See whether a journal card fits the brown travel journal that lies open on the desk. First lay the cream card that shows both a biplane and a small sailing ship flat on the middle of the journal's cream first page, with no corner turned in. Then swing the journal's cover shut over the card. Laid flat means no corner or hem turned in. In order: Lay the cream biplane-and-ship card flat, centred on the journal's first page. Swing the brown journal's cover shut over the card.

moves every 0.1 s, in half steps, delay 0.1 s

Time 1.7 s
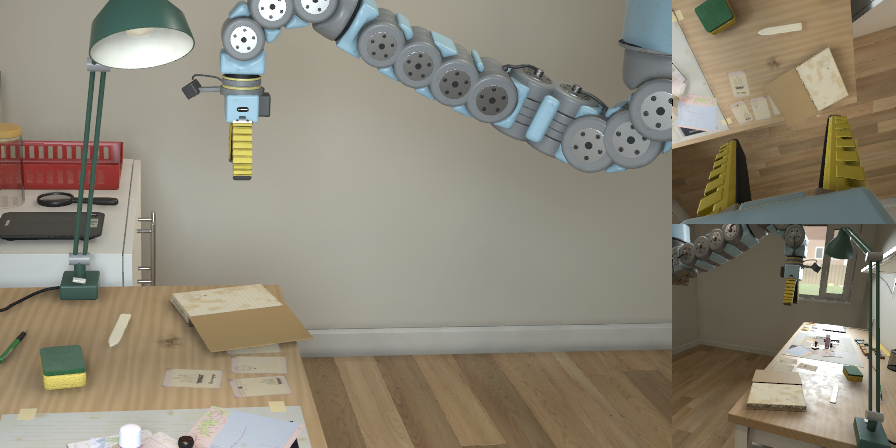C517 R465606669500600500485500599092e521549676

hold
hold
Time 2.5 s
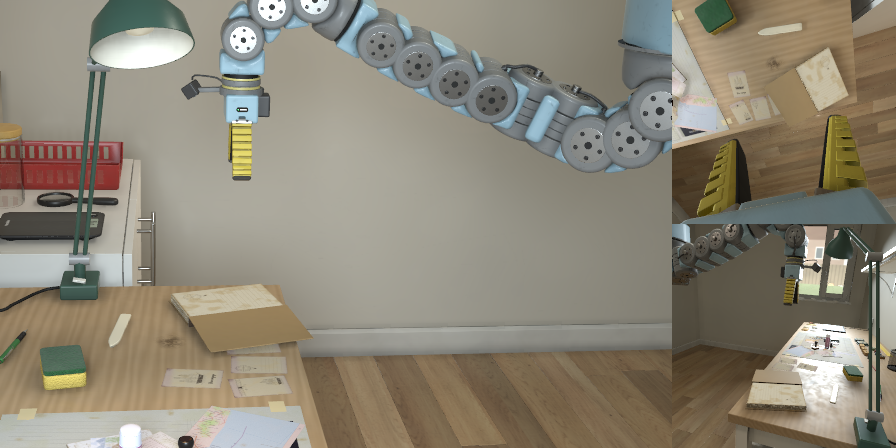C517 R465606668500600500484500599092e521549676

hold
Re500500504
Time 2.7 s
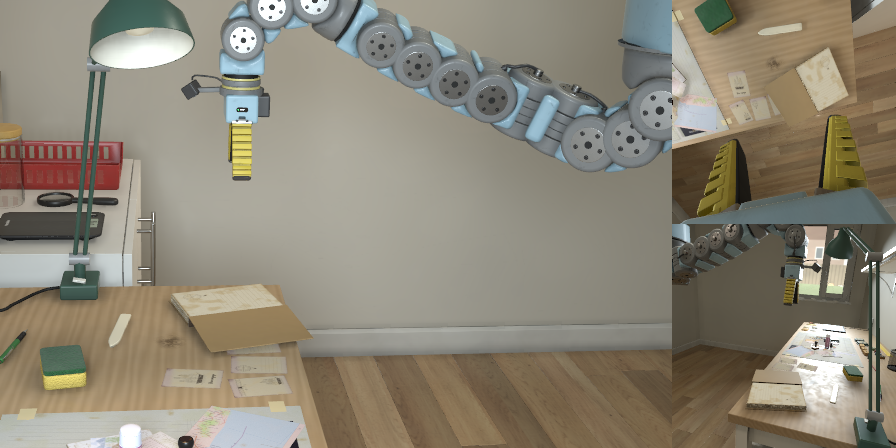C517 R465606668500600500484500599092e521549676

Re501500506
Re499500507
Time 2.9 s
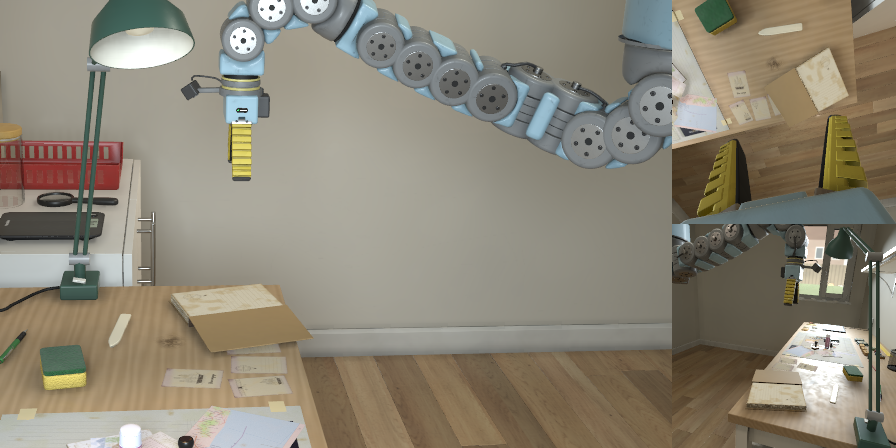C517 R465606668500600500484500599092e521549677

Re501498506
Re500498504
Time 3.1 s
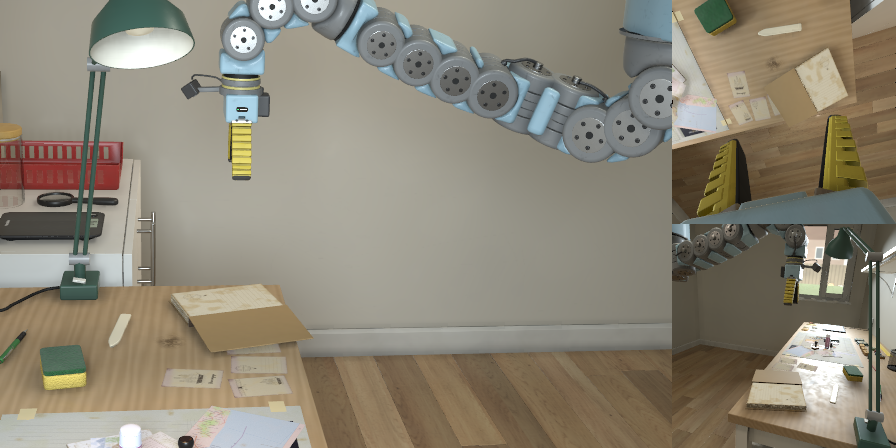C517 R465606668500600500484500599092e521548677

Re500498504
Re500494504
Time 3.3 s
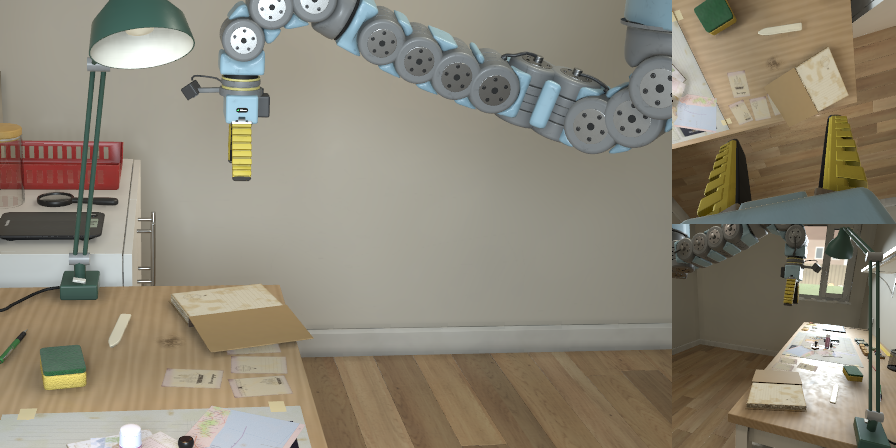C517 R465606668500600500484500599092e521548678

Re503492505
Re502492504
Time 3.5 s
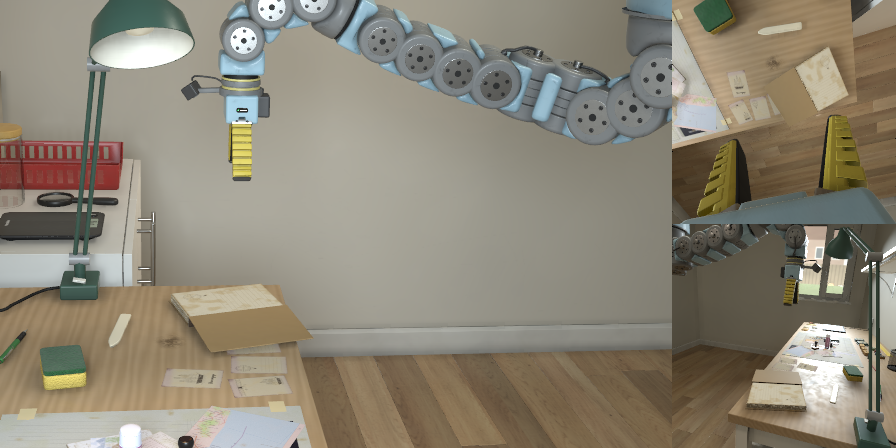C517 R465606669500600500485500599092e521547678

Re502490504
Re502488504
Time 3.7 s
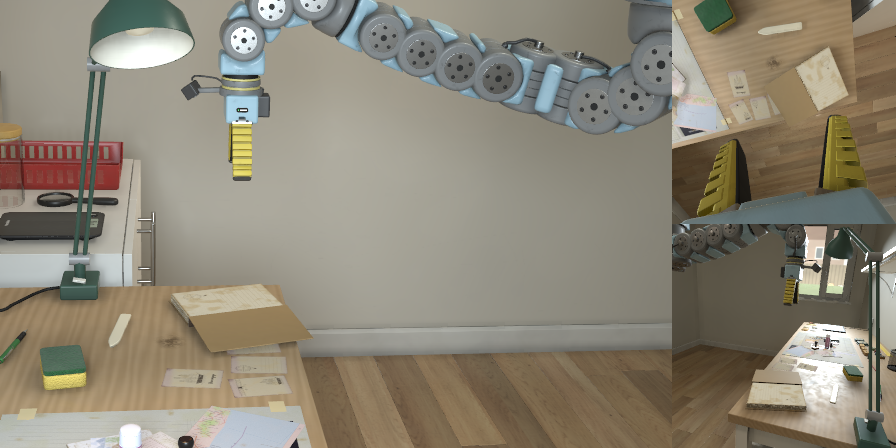C517 R465606668501600500484500599092e521545678

Re502484504
Re502484504
